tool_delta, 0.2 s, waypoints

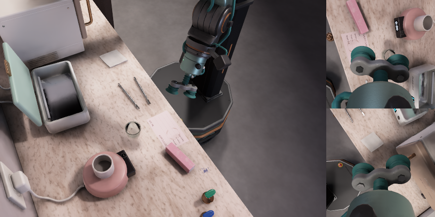R -132 406 810, -15 88 -45, -95 -26 -19, 40. L 70 524 419, -28 85 -44, -94 -35 -7, 40. Camera 1603, 4 82 58, 100 -5 0

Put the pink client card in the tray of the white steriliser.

R496501499492510500500 L488497526510483532500
